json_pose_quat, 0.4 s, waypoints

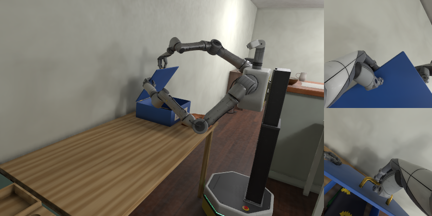R 762 104 1184, -9 0 -100, 100 0 -9, 0, tips 17 40 133, 27 56 135, 7 56 134, -11 57 132. L 769 262 1110, 36 -91 22, -77 -42 -48, 5, tips 17 -39 134, 24 -59 135, 6 -60 136, -11 -63 131. Base. Camera -85 1692 1426, 44 -84 -31, -87 -48 7
{"right": {"position": [0.762, 0.104, 1.184], "rotation": [0.031, -0.707, -0.706, 0.032], "gripper": 0.000, "thumb": [0.017, 0.040, 0.133], "index": [0.027, 0.056, 0.135], "middle": [0.007, 0.056, 0.134], "ring": [-0.011, 0.057, 0.132]}, "left": {"position": [0.769, 0.262, 1.110], "rotation": [0.258, 0.410, -0.470, 0.738], "gripper": 0.005, "thumb": [0.017, -0.039, 0.134], "index": [0.024, -0.059, 0.135], "middle": [0.006, -0.060, 0.136], "ring": [-0.011, -0.063, 0.131]}, "base": [0.000, 0.000, 0.000]}

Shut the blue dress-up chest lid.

{"right": {"position": [0.760, 0.103, 1.186], "rotation": [0.030, -0.707, -0.706, 0.032], "thumb": [0.019, 0.064, 0.123], "index": [0.021, 0.041, 0.128], "middle": [0.006, 0.051, 0.131], "ring": [-0.011, 0.049, 0.128]}, "left": {"position": [0.768, 0.261, 1.110], "rotation": [0.258, 0.410, -0.469, 0.739], "thumb": [0.017, -0.038, 0.133], "index": [0.024, -0.060, 0.135], "middle": [0.006, -0.061, 0.135]}}
